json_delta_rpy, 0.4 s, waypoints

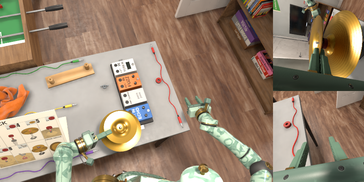R 589 -110 74, 77 27 -57, 34 -94 1, 50. L 308 287 178, 61 -76 -22, -14 17 -97, 1. Base. Camera 117 215 1204, 38 -2 -93, 17 -98 8

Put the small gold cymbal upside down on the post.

{"left": {"position": {"x": -0.4, "y": 0.2, "z": -7.5}, "rotation": {"roll": -0.1, "pitch": -0.1, "yaw": 0.0}, "grip": 0.00}}
